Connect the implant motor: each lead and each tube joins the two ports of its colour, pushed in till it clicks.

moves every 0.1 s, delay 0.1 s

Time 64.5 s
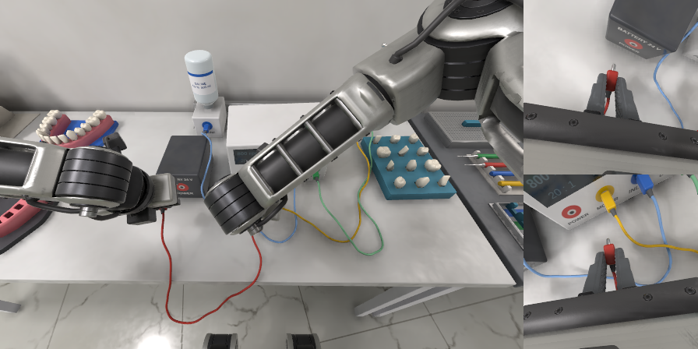C550 R493600319508582556599500486014e546515308 L446595312492591541598500519014e383522279 E500550

R483508516500487500500 L505518508500511499500
R489506513500491500500 L501516506500507500500
R494504510500495500500 L500511504
R498502505 L501506502500501500500
R499501501
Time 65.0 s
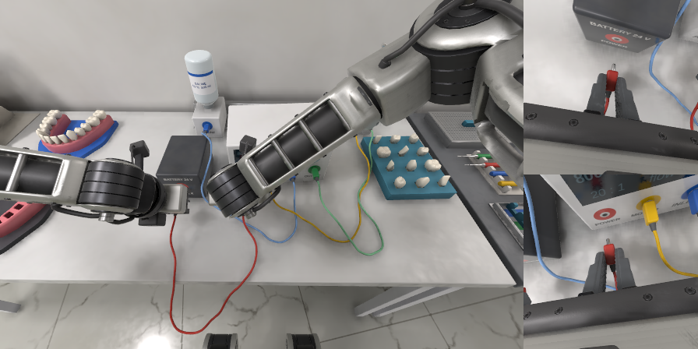C550 R486603327496582557600500507014e546517308 L450603315500591542600500502014e384525280 E500550

hold
hold
hold
R501499504 L499499502
R502499509 L499499505501500500500
R502499514 L498499509
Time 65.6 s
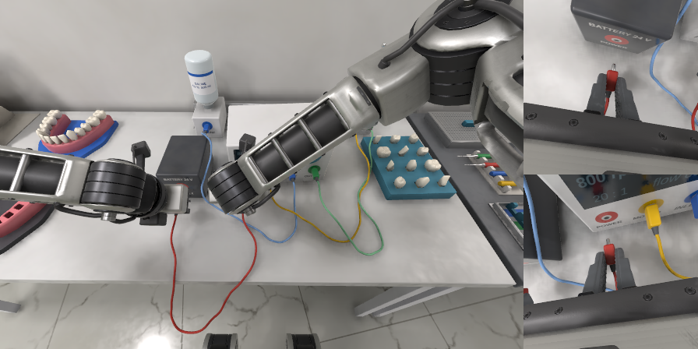C550 R486603328496582557600500507014e546517308 L450603316500591542600500501014e384526281 E500550

R502499515 L498500511
R501498512 L498500511
R500499509 L499499509
R500500508 L499499508
R500500509 L500500506
